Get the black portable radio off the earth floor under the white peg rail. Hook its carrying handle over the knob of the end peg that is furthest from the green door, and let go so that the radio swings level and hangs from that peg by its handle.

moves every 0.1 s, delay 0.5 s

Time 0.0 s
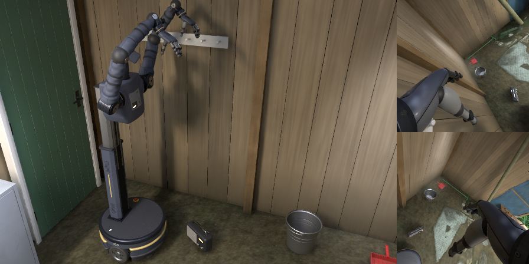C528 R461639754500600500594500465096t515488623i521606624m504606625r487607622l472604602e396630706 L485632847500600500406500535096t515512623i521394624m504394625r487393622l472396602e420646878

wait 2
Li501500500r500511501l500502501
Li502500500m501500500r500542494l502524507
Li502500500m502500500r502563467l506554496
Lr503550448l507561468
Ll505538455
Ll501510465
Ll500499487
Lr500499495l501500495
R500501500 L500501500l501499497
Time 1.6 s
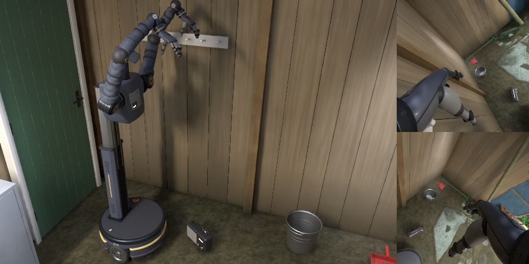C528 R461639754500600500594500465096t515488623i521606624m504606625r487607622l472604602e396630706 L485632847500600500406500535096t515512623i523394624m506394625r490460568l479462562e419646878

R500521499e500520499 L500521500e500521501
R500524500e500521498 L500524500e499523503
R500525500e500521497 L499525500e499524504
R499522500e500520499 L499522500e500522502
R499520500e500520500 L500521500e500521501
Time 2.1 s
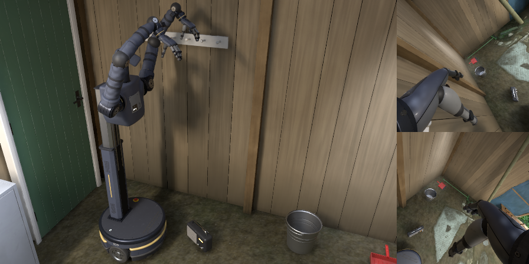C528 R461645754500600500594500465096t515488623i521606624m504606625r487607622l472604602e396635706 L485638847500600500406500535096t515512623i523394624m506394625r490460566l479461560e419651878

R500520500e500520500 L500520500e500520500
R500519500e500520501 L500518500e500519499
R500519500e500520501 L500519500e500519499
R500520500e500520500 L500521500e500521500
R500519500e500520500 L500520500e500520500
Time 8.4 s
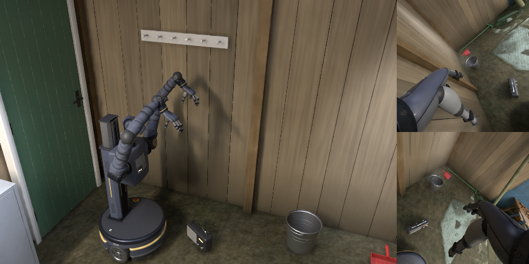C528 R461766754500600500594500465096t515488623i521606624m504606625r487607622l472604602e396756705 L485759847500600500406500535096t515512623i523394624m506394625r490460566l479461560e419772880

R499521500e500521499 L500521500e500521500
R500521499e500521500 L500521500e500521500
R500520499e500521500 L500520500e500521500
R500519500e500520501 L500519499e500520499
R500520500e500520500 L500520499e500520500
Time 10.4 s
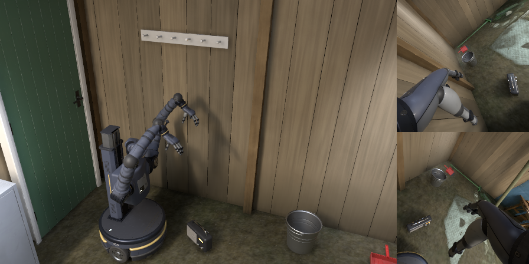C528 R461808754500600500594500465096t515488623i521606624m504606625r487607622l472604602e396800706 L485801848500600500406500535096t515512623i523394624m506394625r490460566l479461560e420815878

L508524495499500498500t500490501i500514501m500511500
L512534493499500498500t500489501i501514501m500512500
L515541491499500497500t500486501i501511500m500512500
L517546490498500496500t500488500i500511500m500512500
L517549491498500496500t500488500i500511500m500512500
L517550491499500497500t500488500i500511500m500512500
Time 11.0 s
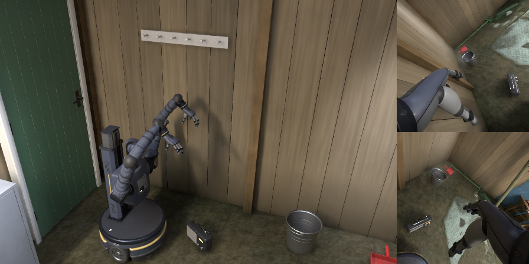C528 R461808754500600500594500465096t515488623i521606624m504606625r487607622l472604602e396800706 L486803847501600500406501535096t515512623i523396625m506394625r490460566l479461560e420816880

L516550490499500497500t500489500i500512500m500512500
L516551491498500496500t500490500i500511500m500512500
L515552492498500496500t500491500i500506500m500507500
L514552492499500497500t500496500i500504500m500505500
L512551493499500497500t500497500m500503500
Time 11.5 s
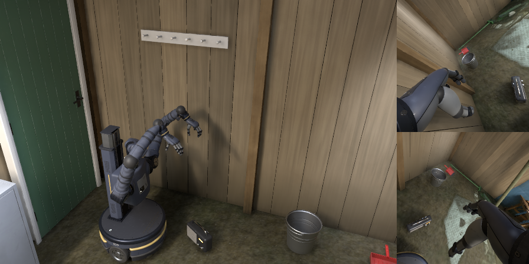C528 R461808754500600500594500465096t515488623i521606624m504606625r487607622l472604602e396800706 L495826842506600498406507535061t515492625i524417626m506414625r490460566l479461560e422831892

L510548494499500497500t500498499i500502499
L509544494499500497500t500491498i499504499m500504499r500500498l500500499e535574495
L508545494499501497500t500498500i500501500m500501500r499500500l500499500e537584483
L507551496499500498500t500495499i500502500m500503499r500500499l500500499
L505554497500499498500t500503501i500498500m501499500r500500501l500500501
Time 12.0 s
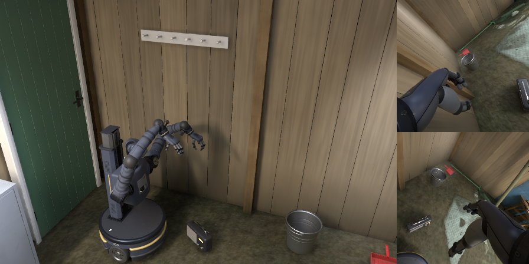C528 R461808754500600500594500465096t515488623i521606624m504606625r487607622l472604602e396800706 L504855837513599495407514534033t515478625i524431626m506429625r490460566l479461560e430852900

L503554497500499497500i500498500
L503554495500498497500
L502554491500496497500
L501553486500494497500
L501552482500493497500
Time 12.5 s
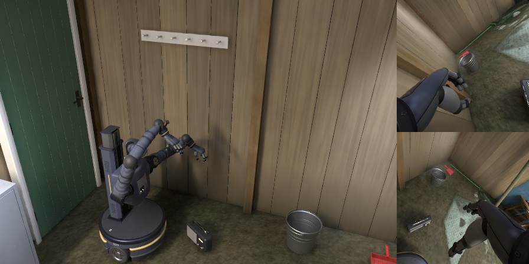C528 R461808754500600500594500465096t515488623i521606624m504606625r487607622l472604602e396800706 L509882834518598492408520534024t515473624i524434625m506433625r490460565l479461559e445894895

L501550478501490496500
L500547473501488496500
L499544468500486495500
L499541464500484495500
L499538461501483495500
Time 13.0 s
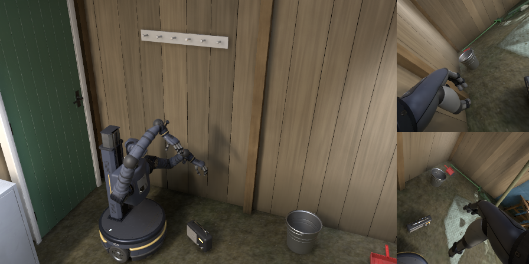C528 R461808754500600500594500465096t515488623i521606624m504606625r487607622l472604602e396800706 L511911830525597493408526528028t515475624i523432625m507432625r490460566l479461560e436923886

L499535458502483495500
L499533456501483495500
L499530454501483495500
L499528452501483495500
L499525451501483495500
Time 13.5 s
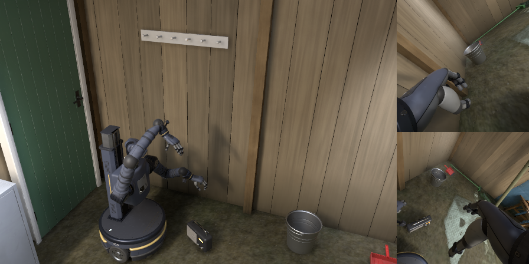C528 R461808754500600500594500465096t515488623i521606624m504606625r487607622l472604602e396800706 L511937814533595500406532506028t515475624i523432625m507432625r490460566l479461560e430940872

L499523450501484495500
L499522449501485496500e505498441
L499524450501485496500e508493444
L499528453501486496500e515487451
L499532462500489497500e520485465
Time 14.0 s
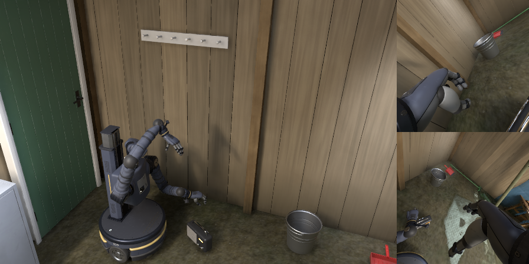C528 R461808754500600500594500465096t515488623i521606624m504606625r487607622l472604602e396800706 L511955789538591514412541476028t515475624i523432625m507432625r490460566l479461560e430955839

L500535476500493498500e518487478
L500534488500496499500e513491488
L500528495e510494496
L500518499e507497500
L500508500499500501500
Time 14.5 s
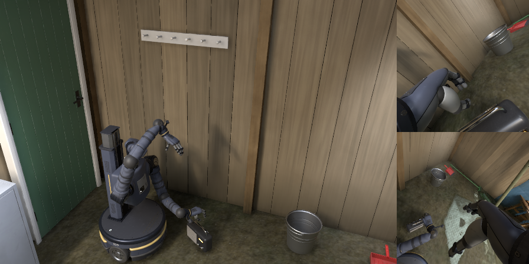C528 R461808754500600500594500465096t515488623i521606624m504606625r487607622l472604602e396800706 L511969762540587527426548453028t515475624i523432625m507432625r490460566l479461560e434953807

hold
hold
L500500501
L501502502
L504507503e504499501
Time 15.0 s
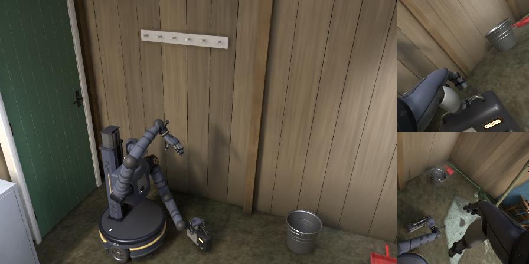C528 R461808754500600500594500465096t515488623i521606624m504606625r487607622l472604602e396800706 L511984755540586531432551448028t515475624i523432625m507432625r490460566l479461560e441948800

L507513505e508497502
L509517506e511495502
L509519507e511495502
L509519507e511495501
L508516506e509496500
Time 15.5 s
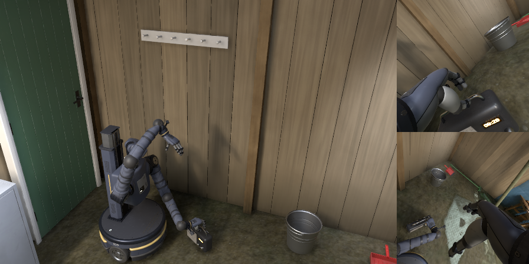C528 R461808754500600500594500465096t515488623i521606624m504606625r487607622l472604602e396800706 L511986755540587530431550447028t515475624i523432625m507432625r490460566l479461560e441948801

L505511504e507497499
L502506502500500501500e504498499
Le502499499
L500500500
hold
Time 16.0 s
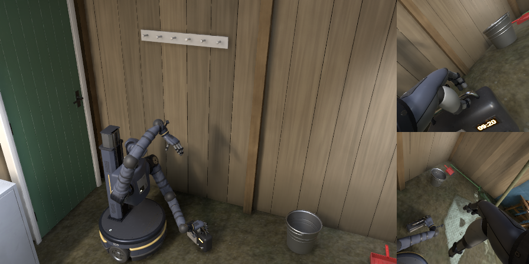C528 R461808754500600500594500465096t515488623i521606624m504606625r487607622l472604602e396800706 L516995759540586531432550447028t515475624i523432625m507432625r490460566l479461560e446945802

hold
L500500500t500494500i500504500m500504500
hold
Li500504500m500504500
Lt500496500i500504500m500504500
Lt500496500i500504500m500504500
Lt500496500i500505500m500504500
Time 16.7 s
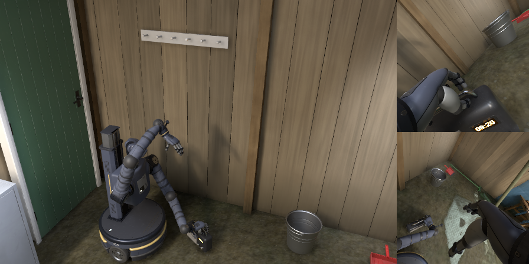C528 R461808754500600500594500465096t515488623i521606624m504606625r487607622l472604602e396800706 L517998760539587530431550447028t515475624i523432625m507432625r490460566l479461560e448944802

Lt500496500i500505500m500504500
Lt500496500i500505500m500504500
Lt500495500i500505500m500505500
Lt499500500i500505500m500505500
Lt500501499i500505500m500505500
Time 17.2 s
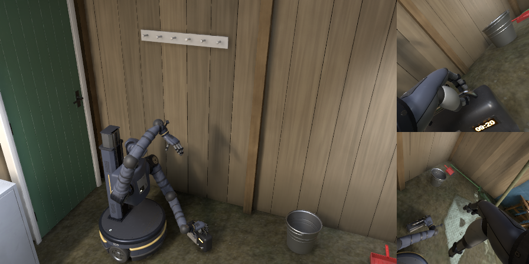C528 R461808754500600500594500465096t515488623i521606624m504606625r487607622l472604602e396800706 L517998760539587531431550447014t515467624i524438625m507439625r490460566l479461560e448944802

Lt500496499i500501500m499500500
Lt501484495i498505497m499504497r500500499l500500498
Lt503473489i497510494m499509494r500500497l501500497
Lt504467484i496515493m499513493
Lt503470485i497515493r500500497l501499497
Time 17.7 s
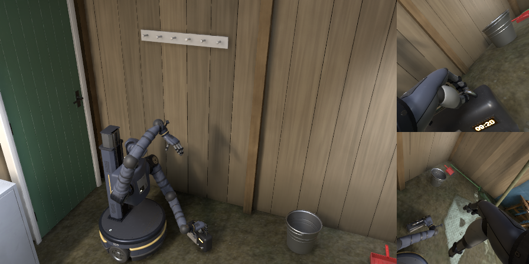C528 R461808754500600500594500465096t515488623i521606624m504606625r487607622l472604602e396800706 L517998760539587530431550447003t515464625i524446626m507445625r490460566l479461560e448944802

Lt503473487m499510494r500500497
Li498515493r500500497l500500498
L500496499500500499500r500500497l500500498
L498494501499500499500t502472486l500500498
L496492504497500498500r500499497l500499498
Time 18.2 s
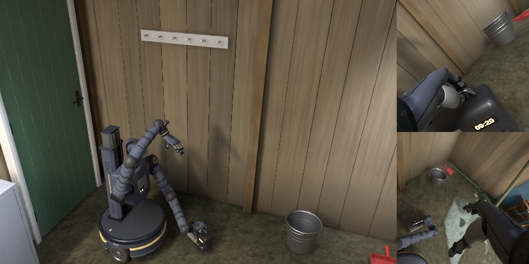C528 R461808754500600500594500465096t515488623i521606624m504606625r487607622l472604602e396800706 L517998760539587531431549447000t515459623i522447625m507450623r490460564l479461557e448944802

L494489508495500496500
L492487511494500495500
L489483513493500495500i501514494r500499499l500499498
L487481516492500493500
L484478521490499492500
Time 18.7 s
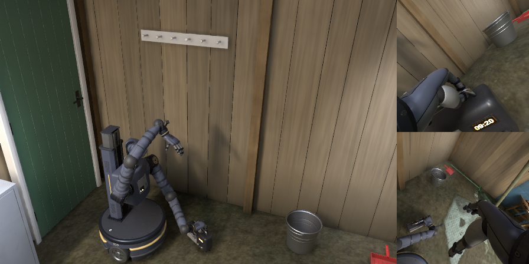C528 R461808754500600500594500465096t515488623i521606624m504606625r487607622l472604602e396800706 L517998760540587530432550447000t515459623i519449624m508451623r490460559l479460554e448945802

L482476524488499491500t503472486i502515493m498509495r499499499
L480474526486500490500e478510541
L478470528486500489500e464512539
L477463529487500489500e459510535
L480456528488500489500t502471486r500499499e462506531
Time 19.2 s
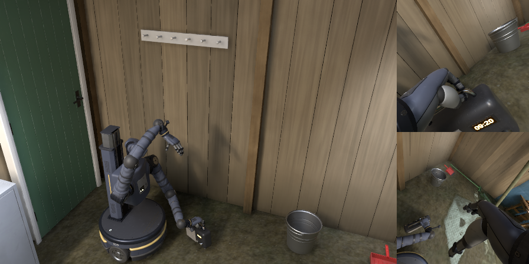C528 R461808754500600500594500465096t515488623i521606624m504606625r487607622l472604602e396800706 L512991766548586519436549441000t514459623i518449624m507451623r490459557l478459551e445949817

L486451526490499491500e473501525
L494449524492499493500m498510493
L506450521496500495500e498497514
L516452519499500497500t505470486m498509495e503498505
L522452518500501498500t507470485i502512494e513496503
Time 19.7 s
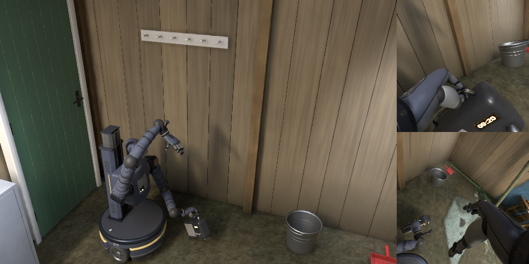C528 R461808754500600500594500465096t515488623i521606624m504606625r487607622l472604602e396800706 L501976780563578499445544429000t514459623i518449624m507451623r490458556l478458551e429955839

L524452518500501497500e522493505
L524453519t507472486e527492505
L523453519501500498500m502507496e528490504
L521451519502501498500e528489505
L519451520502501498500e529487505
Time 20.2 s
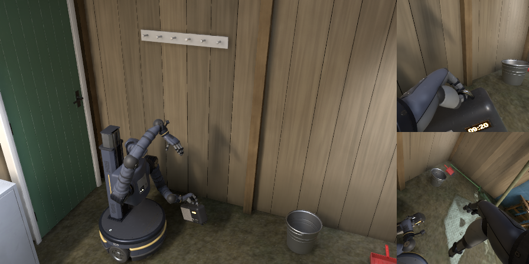C528 R461808754500600500594500465096t515488623i521606624m504606625r487607622l472604602e396800706 L501951793571569490450541424000t512459623i517451624m505452622r490457556l478458551e423954848

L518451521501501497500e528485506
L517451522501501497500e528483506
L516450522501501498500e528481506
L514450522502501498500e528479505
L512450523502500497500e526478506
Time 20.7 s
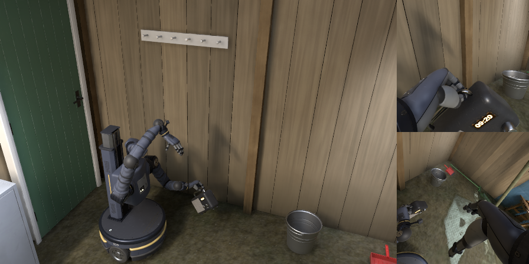C528 R461808754500600500594500465096t515488623i521606624m504606625r487607622l472604602e396800706 L514926804574567490450544425000t512458623i517449624m503453622r490457556l478458551e437949851

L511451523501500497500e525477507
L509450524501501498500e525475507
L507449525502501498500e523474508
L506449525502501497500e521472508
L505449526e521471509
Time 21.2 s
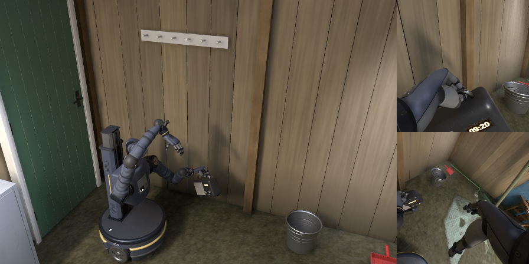C528 R461808754500600500594500465096t515488623i521606624m504606625r487607622l472604602e396800706 L524900816576564490450548428000t512458623i517450624m503453622r490457556l478458551e452939855

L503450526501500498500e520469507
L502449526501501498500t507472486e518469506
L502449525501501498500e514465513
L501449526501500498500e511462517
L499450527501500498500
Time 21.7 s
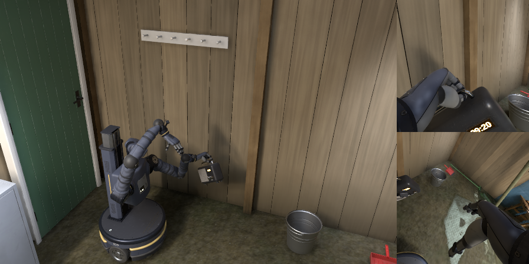C528 R461808754500600500594500465096t515488623i521606624m504606625r487607622l472604602e396800706 L530873829579561491451552430000t512458623i517450624m503453622r490457556l478458551e464925859

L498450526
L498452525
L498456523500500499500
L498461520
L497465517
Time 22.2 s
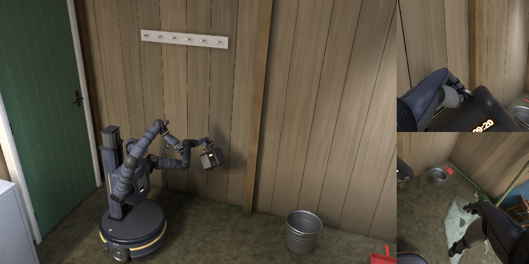C528 R461808754500600500594500465096t515488623i521606624m504606625r487607622l472604602e396800706 L532847844581559491452555431000t512458623i517450624m503453622r490457556l478458551e473906865

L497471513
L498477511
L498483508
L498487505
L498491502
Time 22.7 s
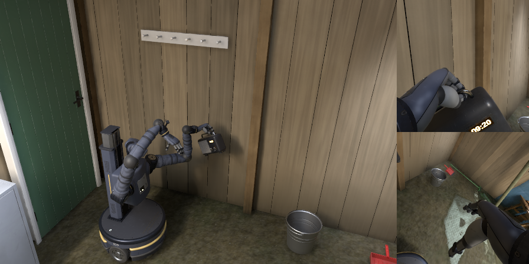C528 R461808754500600500594500465096t515488623i521606624m504606625r487607622l472604602e396800706 L532824858581558491452556432000t512458623i517450624m503453622r490457556l478458551e477887866

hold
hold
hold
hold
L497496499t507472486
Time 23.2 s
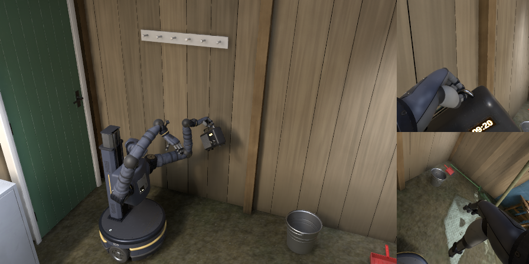C528 R461808754500600500594500465096t515488623i521606624m504606625r487607622l472604602e396800706 L531814864581558491453556432000t512458623i517450624m503453622r490457556l478458551e478879866

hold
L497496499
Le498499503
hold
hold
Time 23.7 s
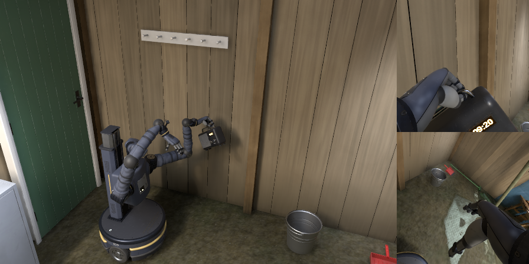C528 R461808754500600500594500465096t515488623i521606624m504606625r487607622l472604602e396800706 L531813864581557491453556432000t512458623i517450624m503453622r490457556l478458551e478878866

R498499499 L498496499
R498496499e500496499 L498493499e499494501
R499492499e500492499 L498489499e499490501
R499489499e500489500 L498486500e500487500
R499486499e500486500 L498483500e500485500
